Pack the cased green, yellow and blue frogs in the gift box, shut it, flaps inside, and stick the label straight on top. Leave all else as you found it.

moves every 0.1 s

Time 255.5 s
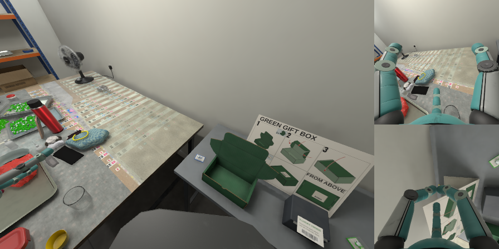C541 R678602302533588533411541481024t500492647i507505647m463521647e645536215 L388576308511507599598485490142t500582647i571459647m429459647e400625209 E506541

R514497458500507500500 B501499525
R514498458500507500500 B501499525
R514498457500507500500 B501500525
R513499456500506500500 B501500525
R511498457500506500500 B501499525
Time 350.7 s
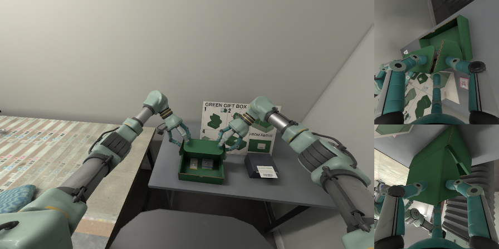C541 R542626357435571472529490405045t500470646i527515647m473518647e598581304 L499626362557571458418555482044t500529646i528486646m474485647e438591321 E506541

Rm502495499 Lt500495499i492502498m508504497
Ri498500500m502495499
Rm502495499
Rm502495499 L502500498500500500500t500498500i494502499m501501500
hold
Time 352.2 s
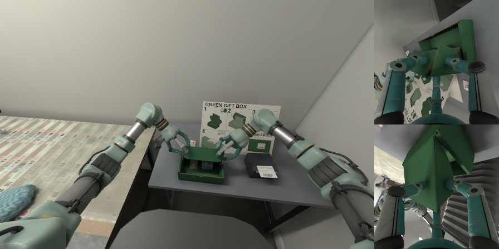C541 R540632348431568475527493404045t500470646i527515646m474516647e605590296 L498631353563572472423563490040t500529646i527487646m479487645e428607310 E506541

R495513482520498491500 L499510481524501504500t500496499m503503499e492529474
R495512484519497488500t500504499i493497498m507494498 L499509483523501507500i494501499
R495511486518497484500t500510497i487492495m513491495e510500491 L499509485522501510500
R495510488515497482500t500515495i481488492m519488492 L500507487520500513500m504503499
R495509490513497481500i485490493m516489492 L500506489517500515500i496500499
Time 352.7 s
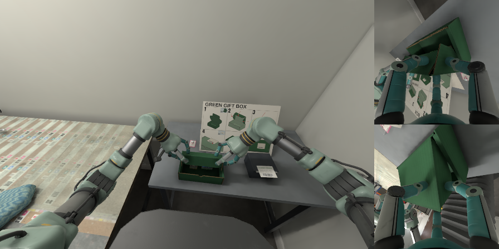C541 R539637343445583494531514406039t500471646i523514645m477515646e612592289 L498636347554584496417554510038t500528646i524488645m478487645e425616301 E506541

R496507492510498483500t500511496i489492495m512490494 L500505491514499514500t500497499i498499499m502502499
R497505494507499486500t500507498i494495497m506493496 L500503493510499511500t500498500i501498501m501502500
R498503496504499491500t500504499i497496499m502494498 L500501495507499507500t500499500i503498501m499501500
R498502497t500503500i500498500m500495499 L500500497t500501500i501498500m499500500
Rt500502500i501499500m500495499 Lt500499500i499500500m501500500
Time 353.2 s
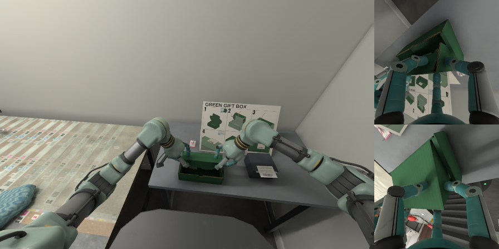C541 R539639341460591503536518408039t500471646i523513646m477515646e612590290 L498638345541591509410540516039t500528646i525486646m478488645e425616301 E506541

R498501498499500499500i500498500 Lt500499500i499500500m501500500
Rt500504499i498497499m503493498
R498501499t500507498i495495498m505491497 Lm500500501
Rt500508498i493495497m506490497
Rm507489496 Lt500500501m500499500
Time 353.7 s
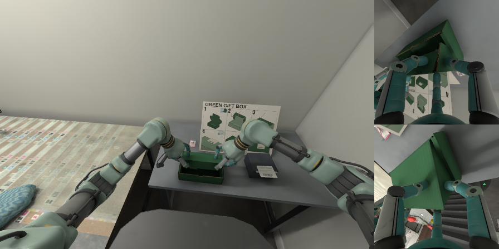C541 R539639341460592503536518408040t500471646i524513646m477516646e612590290 L498638345541591510409539516039t500528646i525486646m477487646e425616301 E506541

L500500500
Rm506490497 L500500500500500501500i500499500
Rt500506498i495496498m504491497 Lt500500499
Ri496496499m503491498
Rt500505499i497497499m502492498
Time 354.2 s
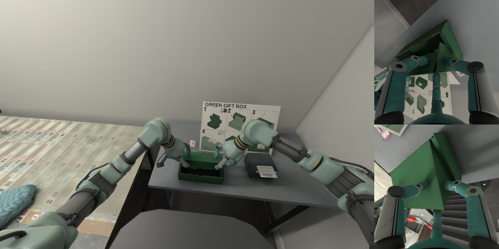C541 R539639341460592503536518408039t500471646i523513646m477515646e612590290 L498638346540591510409539516040t500528646i525485646m477487646e425616301 E506541

Rm503491498
Rt500506499i496496499
R498501498500500498500 L500500498501500501500
R497504496503500492500t500505499i497497499m503492498 L500502496505499505500
R496507494506501486500t500504499i499498499m501494499 L500505493510498510500e508505498
R496509493509501482500t500503499i500498499m500495499 L501507491514496514500
R496510492510501481500t500502500i501499500m499496500 L501508491516496515500
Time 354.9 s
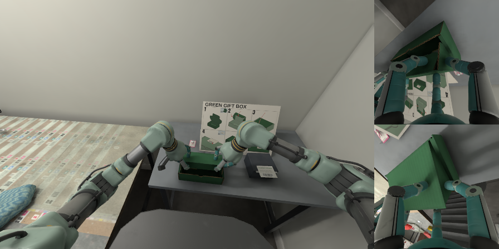C541 R538640340471595509537520409040t500471646i524513646m476516646e611589292 L498640344532593518406529517040t500528646i525485646m477486646e426617300 E506541

R497511493512501486500m500495499 L500509492516497510500t500502501i500500501m497499501
R498511492513501490500t500505499i497499499m504492497 L499509492514498505500m496499501
R499509493t500505499i494499498 L498507494509499502500
Lm499499500
R500503497501500499500i497500500
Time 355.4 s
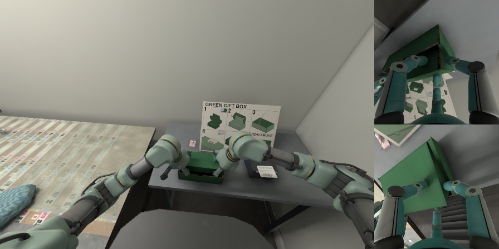C541 R538643339484596524539529413041t500470646i522512645m475516646e610591292 L498643342523591534403517518044t500530647i526485647m474485647e428622296 E506541

Lm501500500
hold
Ri499499499
R500499499500500500500
hold
Rm504493498
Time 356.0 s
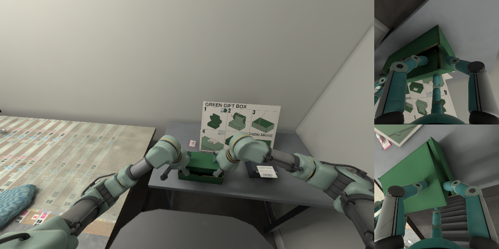C541 R538643338483595525540530413041t500469646i522511645m475515646e610592291 L497643342522591535403517518043t500530647i525485647m474485647e428622296 E506541

hold
hold
hold
R503500487505501495500t500507498i500499500 L495500490498499503500
R506501476509503491500 L490501482497498507500
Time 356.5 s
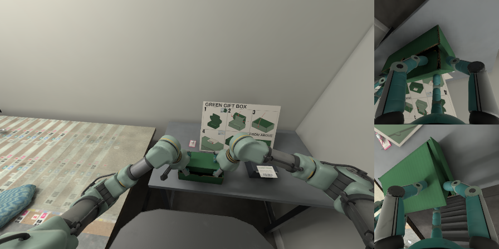C541 R538643338483595525540530413041t500469646i522511645m474515647e611592291 L497643342522591535403517518044t500530647i525485647m474485647e428622296 E506541

R506505472506503490500i497500499 L489505478495498509500m502501499
R504509476500503492500 L491510480494498508500
R502515484i497500499m506496498 L494515486494498506500i500500499m503502499
R501518491497501497500t500502500i499500501m505500500 L496518492
R500518495t500495502i506504503m496506502 L498518496e503511488
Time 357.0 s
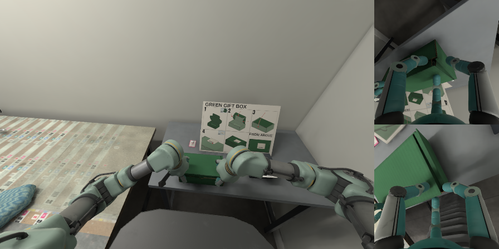C541 R541648330495595530540530413030t500475645i519511644m480509645e610594290 L494648335512595528401508514044t500530647i526485646m473485647e426620297 E506541

R500515497t500494502 L499515497m503502499
Rt500496501i509506504 L499510498
R499498500500500500500i510509505 L500496500500500500500m504502499
Ri512512507m499500500 L500494501
Ri513513508 Lm504501500
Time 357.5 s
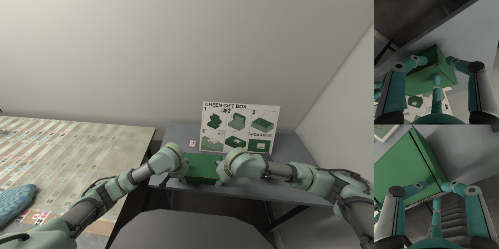C541 R541649330496595530540529413039t500470647i520510643m475515647e610594291 L494650335512595528401508514042t500530647i526485646m475486646e427622295 E506541

Ri513512506 Lm500499501
Ri514511506 Lm498499501
R502504498i514511506 L500499498
R503511497500499501500i514512505 L501503498m498499500
R502510497500499502500i502501500 L501502498
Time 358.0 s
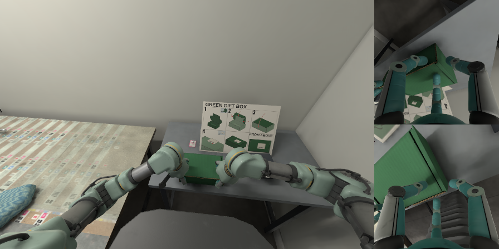C541 R541649330496595530540529413048t500470647i531520650m474515647e610594290 L494650335512595528401508514043t500530647i526485646m475486647e427622295 E506541

R501495497i494494497 L501490498
R500481498i492493497 L500479498
R499480499 L499479499
hold
R499495499
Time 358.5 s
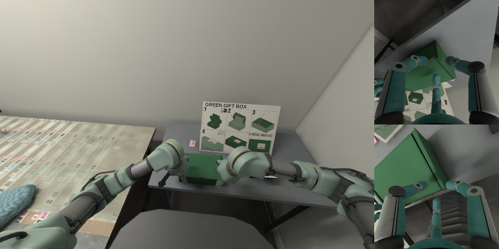C541 R541646329494595530540530413044t500470647i526516647m474515647e611592290 L494646334512595528401508514044t500530647i526485646m474485646e426619299 E506541

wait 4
L500498499
hold
hold
R506487498503500499500 L497485500498496496500t500497499i499500500m501501500
R515476497508500498500 L495473501496490492500t500489499i492505500m508505500
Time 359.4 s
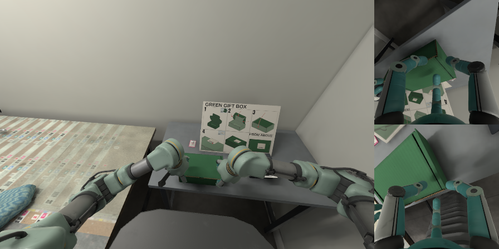C541 R542646329494595530540530414043t500470647i526515647m474515647e612592290 L494645334512595528401509513043t500529647i526485646m474485646e426618299 E506541

R532473497513501497500 L496467505493482487500t500488500i490506500m510506500
R546480497517501496500 L501473507489476483500t500489500i490506500m510506500e493488509
R556491497519501496500 L507482511486473481500t500490500i490506500m510506500e500498502
R560498497520501496500 L511489513484472480500t500495500i496502500m504503500e506505498
R562503497521501495500 L514495515483471481500t500496500i495503500m505503500e510508496
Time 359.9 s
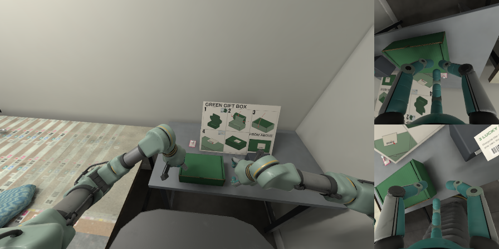C541 R559639329499586551541547422043t500470647i526515647m474515647e626588276 L495635338526595519407530479012t500513647i513493647m487493647e423614303 E506541

R562506496522501494500 L515499517482471482500t500497499i495503498m505503498
R561507491523502494500 L516503517481472483500t500488494i484509491m516509491
R559507485525502494500 L517505517480472483500t500496498i495503497m505503497
R556505476526502493500 L516506516479472484500t500503502i503498502m497498502
R552503469526501493500 L516506516478473485500e517508497
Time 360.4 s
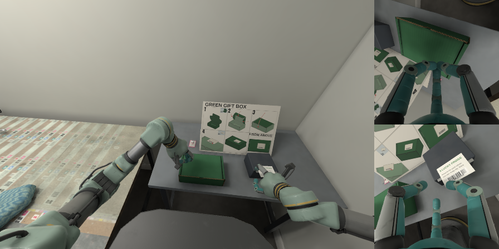C541 R582641327506568573543564436043t500470647i526515647m474515647e639585248 L501636344542590509430538440000t500508645i507496644m493496645e428617302 E506541

R547503469524501493500 L514506514477474486500e517507498
R542503475521501494500 L513506513478476487500
R529505490515500496500 L512506512482481490500
R516506503 L511505511487487493500
R506504508 L508503508492493496500
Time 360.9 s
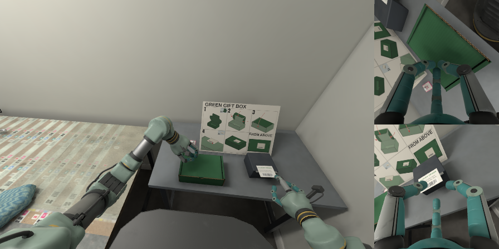C541 R601643319512543590548577457043t500470647i526515647m474515647e643580234 L508639350557582499462524411006t500511647i510494646m490495646e434619302 E506541

hold
hold
R499498500
hold
hold
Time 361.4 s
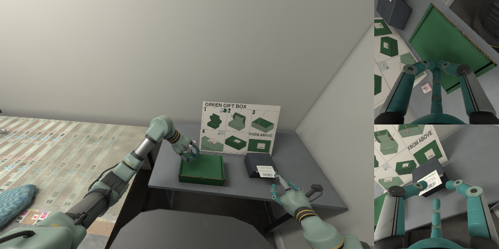C541 R601644321512542590548577458043t500470647i526515647m474515647e643580234 L510639351558581497465522409006t500511647i510494646m490495646e435618302 E506541

hold
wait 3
R499502505500500499500
R500506512
R501509518
R501510520
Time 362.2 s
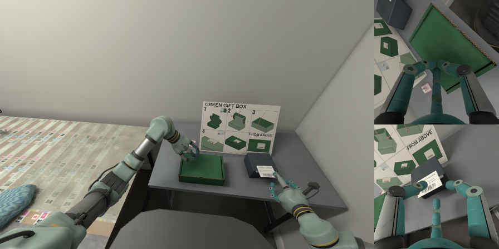C541 R601646324512542590548577458043t500470647i526515647m474515647e642582236 L510639351558581497465522409006t500511647i510494646m490495646e435618302 E506541

R501509519
R501507516
R500504510
hold
hold
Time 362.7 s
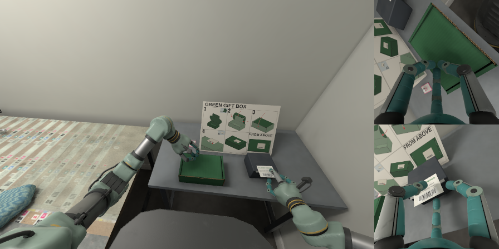C541 R602649330512542590548577458043t500470647i526515647m474515647e640586239 L510639351558581497465522409006t500511647i510494646m490495646e435618302 E506541

hold
Rt500510500m509495500
Rt500514502m509495502
Rt500515501m509495502
Rt500516498m511494499
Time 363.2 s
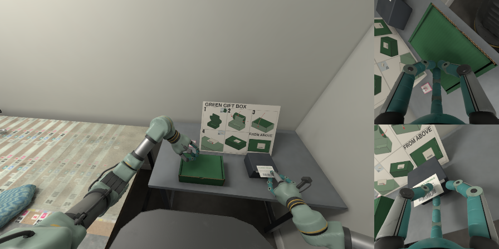C541 R602649330512542590548577458027t500485648i526515647m483510649e640586239 L510639351558581497465522409006t500511647i510494646m490495646e435618302 E506541

Rm513493497
Rt500506498
hold
Rt500502499m505497498
Rt500503499m507496497
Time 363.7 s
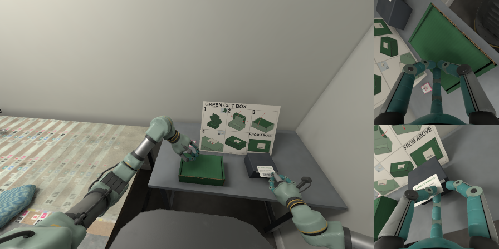C541 R602649330512542590548577458014t500493646i526515647m493504647e640586239 L510639351558581497465522409006t500511647i510494646m490495646e435618302 E506541

Rt500504498m509494495
Rt500505498m510494494
Rm510493493
Rt500506497m511493492
L499499499
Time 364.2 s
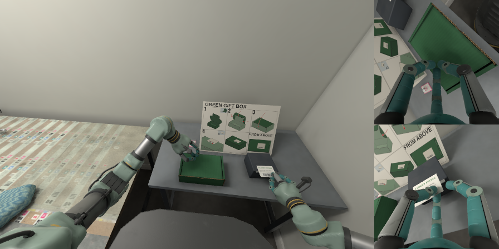C541 R602649330512542590548577458013t500493646i526515647m494504646e641586239 L510639351558581497465522409006t500511647i510494646m490495646e435618302 E506541

R500497500495500500500
R500493502485500500500
R501488505475500500500
R500485507470500501500
R500484508468500501500t500501500m501499500e503471529
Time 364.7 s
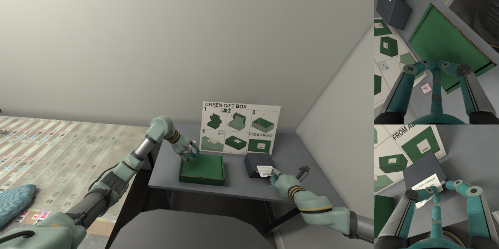C541 R602647332512564576548563439013t500493646i526515647m494504646e642580243 L510640352558581497465522409006t500511647i510494646m490495646e435618302 E506541

R499482509471499498500t500501499e500477532
R497478510477496491500t500502499m502497499
R494477510486492485500t500503498m505495496
R491476510495490479500t500504498m510490492 L498498499
R491475509501489479500m514487490
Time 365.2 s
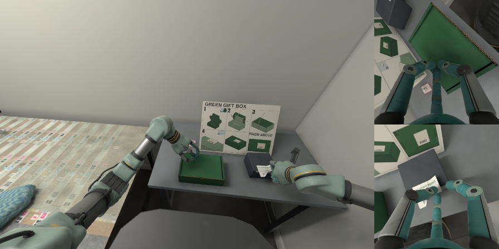C541 R601641334519578559561538430019t500495645i526515647m486510650e640574254 L509639351558581497465522409006t500511647i510494646m490495646e434618301 E506541

R491473508504491482500
R494471506503495491500
R498468503502502504500
R502471502501506512500t500499501
R502483500t500499501
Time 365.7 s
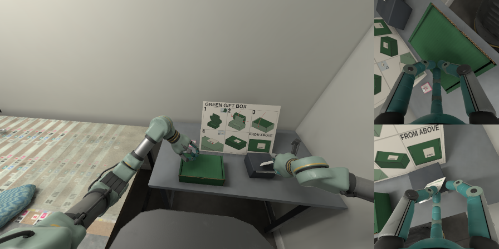C541 R600630337521576562563538433013t500492646i526515647m494503645e641572257 L509639351558581497465522409006t500511647i510494646m490495646e435618302 E506541

R501492499500503506500
Rt500503499
Rt500506497
Rt500509495
R498497499500500501500
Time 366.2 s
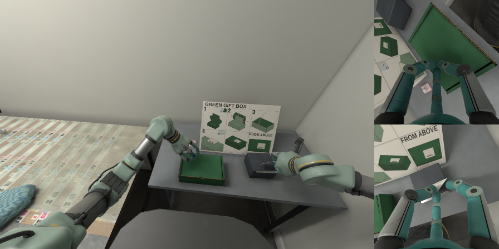C541 R601629337519576562561540432013t500492647i526515647m496503644e641570255 L509639351558581497465522409006t500511647i510494646m490495646e435618302 E506541

R491492499502500504500
R482485500505499509500
R465487502507498513500t500502499
R451493504509497516500t500504498
R439503505509497517500t500506497
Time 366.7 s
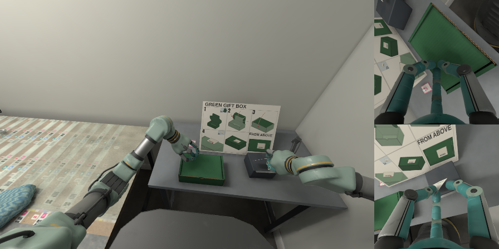C541 R589625338507573568555554436013t500491647i526515647m496502644e641571256 L509639351558581497465522409006t500511647i510494646m490495646e435618302 E506541

R436509507508497517500t500509496
R434513507507497517500t500511495
R435514507506497517500t500512494
R435513506506497516500
R435511505506497516500
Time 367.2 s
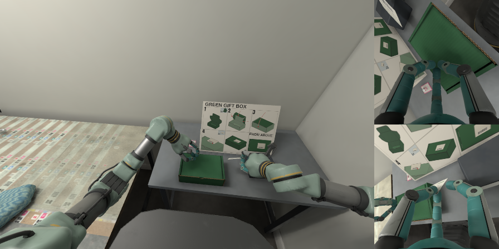C541 R562631341487566574543571444012t500494646i526515647m496504645e633584266 L509639351558581497465522409006t500511647i510494646m490495646e435618302 E506541

R434508503506497516500
R434506502505497516500
R436506501505497514500
R440508500504497513500
R453511500
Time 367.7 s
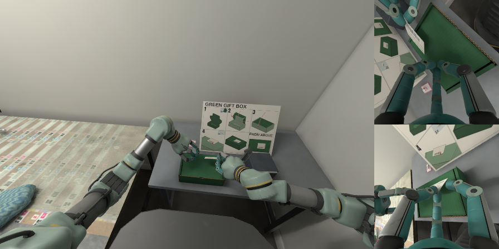C541 R536634343472557577529582451012t500494646i526515647m496504645e621599274 L510639351558581497465522409006t500511647i510494646m490495646e435618302 E506541

R467513500
R482511500
hold
hold
hold
hold
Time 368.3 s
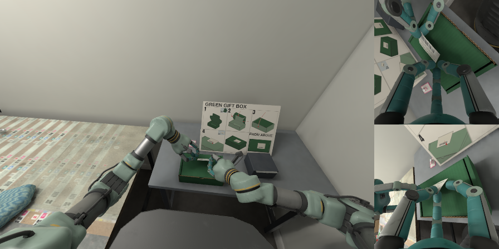C541 R530638343470556577528583451012t500494646i526515647m496504645e614605276 L510639351558581497465522409006t500511647i510494646m490495646e435618302 E506541

R501501498500498505500 L505500498500499500500
R503503497499497510500 L510501498
R504506497 L515502497
R502508497499499506500 L516503497
R500509496 L516505497
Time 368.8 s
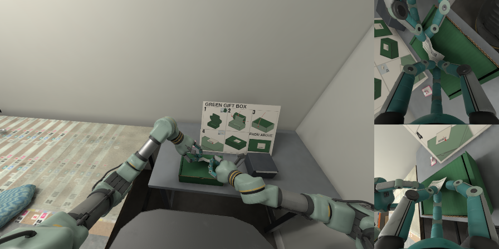C541 R531640342463554576522584451012t500494646i526515647m496505644e618605272 L513640351558581498466522408006t500511647i510494646m490495646e438619302 E506541

R498509494 L515508498
R498509493 L511511498e516506494
R498508493 L508512497
L504512497
R499502497 L501512498
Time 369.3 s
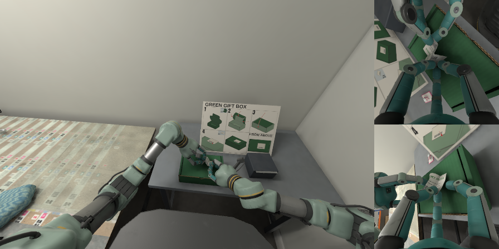C541 R531644340463554576521584451012t500494646i526515647m496505644e617607270 L518646350558581498466522408006t500511647i509494646m490495646e443621300 E506541

L500510499t500500499
L500508499
hold
hold
L499502499i499501499m500501500
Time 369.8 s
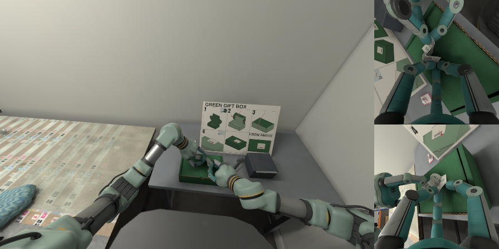C541 R531644340463553576521584451012t500494646i526515647m497505644e617607270 L519648351558581498466522408005t500510646i509494646m492494646e444622299 E506541

Lt500495498i493505496m506505496
Lt500490495i486508491m512508492
Lt500488493i484509489m515509489
L499501499t500503502i503498502m496498502
L499502499
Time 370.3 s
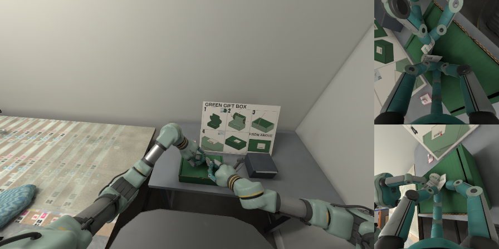C541 R531644340463554576521584451012t500494646i526515647m497505644e617607270 L518648350558581498466522408000t500507644i506497644m494497644e444622298 E506541

Lt500504503
Lm497498502
Lt500505503m496498503
Li501499501
Lt500506503m495498503
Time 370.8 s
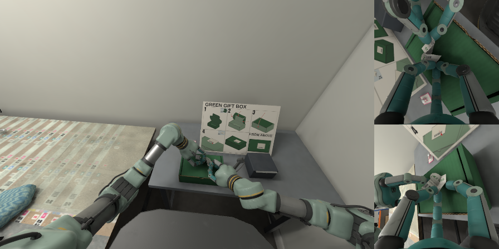C541 R531644340463553576521584451012t500494646i526515647m496505644e617607270 L518648351558581498466522409002t500508645i509495646m493495645e444622299 E506541

Lt500507503
Lm494498503
L497499499t500508503
L493495500t500508504m493498504
L485493501t500508504
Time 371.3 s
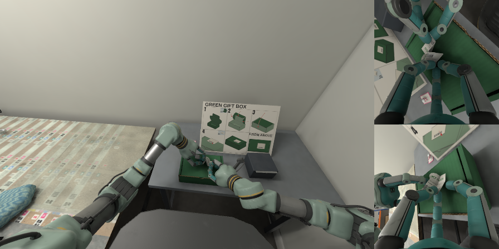C541 R530644340463554576521584451012t500494646i526515647m496505644e617607270 L517647351558581498466522408007t500513648i509494647m491494647e443622299 E506541

L477490502m493498503
L473483504t500503501m495499501
L474475505t500497499m498500500
L482478504t500495498m503501498
L491486501500500500500t500495498m504501498
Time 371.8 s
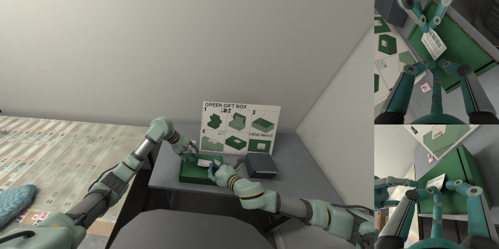C541 R531644340463554576521584451012t500494646i526515647m496505644e617607270 L509641352558581498466522408009t500513648i510494647m488494648e435619301 E506541

hold
Lt500499499m502501499
hold
L499499499
R499499500500499500500 L504498498e508501501
R500499500500497500500 L515495497e515501502
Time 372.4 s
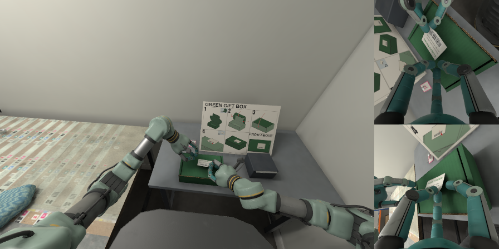C541 R530644340463554576521584451012t500494646i526515647m496505644e617607270 L509640352558581498466522408006t500511647i510494647m490495647e435618302 E506541

R501498500500495500500 L524496495
R502498500500493500500 L528499494
R502498500500494500500 L524505494
L515510495
L507513496
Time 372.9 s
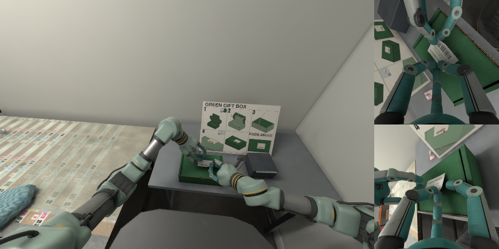C541 R531644340457554573524584452012t500494646i526515647m496505644e620603270 L518642351558582498466522408006t500511647i510494647m490495647e441619302 E506541

L501514498
L499512499
L499511499
L499510499
L499508499
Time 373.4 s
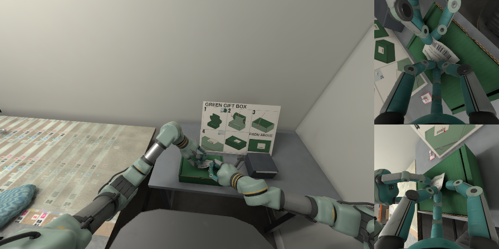C541 R531644340457554573525584452012t500494646i526515647m496505644e620603270 L519647350558581498466522408006t500511647i510494647m490495646e443621299 E506541

L499506499
L499504499
L499505499
Lm498500501
hold
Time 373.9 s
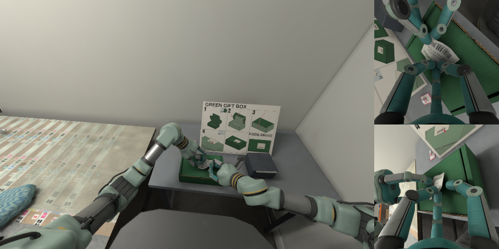C541 R531644341457554573525584452012t500494646i526515647m496505645e620603271 L519648351559581498466522408004t500510646i510494647m492494646e443622299 E506541

hold
Lm497500502
Rt500489500m494504502 Lt500502502
Rt500489498m490506503 Lm496500502
Rt500489497m488508503 Lt500503502
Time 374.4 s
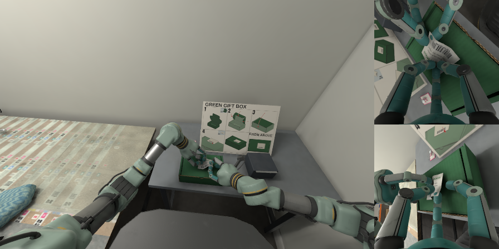C541 R531644341457554573525584452022t500485644i526515647m491508646e620603271 L519648351559581498466522408004t500510646i510494647m492494646e443622300 E506541

Rt500487500m487508503 Lm495500502
Rt500492502m492505501
R499499500t500497503m499500500 Lm494500502
Rm506496499 Lt500504502
hold
